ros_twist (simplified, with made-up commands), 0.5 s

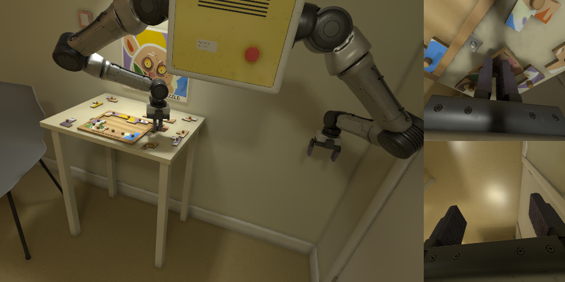R 325 -443 807, 0 0 -100, 0 -100 0, 94. L 235 290 811, 0 0 -100, 45 -89 0, 10. Base. Camera -719 -86 1340, 87 11 -49, 21 -97 14

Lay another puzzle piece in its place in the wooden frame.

right_twist: {linear: {x: 0.000, y: 0.000, z: 0.000}, angular: {x: 0.00, y: 0.00, z: 0.00}}
right_gripper: {position: 0.094}
left_twist: {linear: {x: -0.023, y: 0.182, z: 0.022}, angular: {x: -0.01, y: 0.01, z: -1.21}}
left_gripper: {position: 0.000}
cmd_vel: {linear: {x: 0.000, y: 0.000}, angular: {z: 0.000}}
